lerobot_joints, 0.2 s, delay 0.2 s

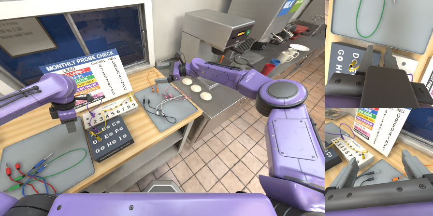R joints 106 22 58 63 29 -50 88, 668 22 222, 19 93 -31, 97 -14 19, 94. L joints 151 76 33 120 -30 -139 -144, 367 408 155, -24 29 -93, 79 61 -2, 27. Torso joints 825. Base. Head 0 52. Camera 125 2 595, 62 0 -78, 0 -100 0
{"right_j1.pos": 106.0, "right_j2.pos": 21.8, "right_j3.pos": 57.7, "right_j4.pos": 62.9, "right_j5.pos": 29.1, "right_j6.pos": -50.4, "right_j7.pos": 88.3, "right_grip.pos": 100, "left_j1.pos": 151.2, "left_j2.pos": 76.4, "left_j3.pos": 32.5, "left_j4.pos": 120.2, "left_j5.pos": -30.4, "left_j6.pos": -138.6, "left_j7.pos": -143.6, "left_grip.pos": 28, "t1.pos": 825.0, "forward.pos": 0.0, "left.pos": 0.0, "turn_left.pos": 0.0, "pan.pos": -0.1, "tilt.pos": 51.5}

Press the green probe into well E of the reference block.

{"right_j1.pos": 105.9, "right_j2.pos": 21.9, "right_j3.pos": 57.7, "right_j4.pos": 62.9, "right_j5.pos": 29.1, "right_j6.pos": -50.5, "right_j7.pos": 88.2, "right_grip.pos": 100, "left_j1.pos": 156.2, "left_j2.pos": 93.6, "left_j3.pos": 29.3, "left_j4.pos": 114.0, "left_j5.pos": -35.1, "left_j6.pos": -152.7, "left_j7.pos": -141.3, "left_grip.pos": 28, "t1.pos": 825.2, "forward.pos": -0.1, "left.pos": 0.0, "turn_left.pos": 0.0, "pan.pos": -0.1, "tilt.pos": 51.4}
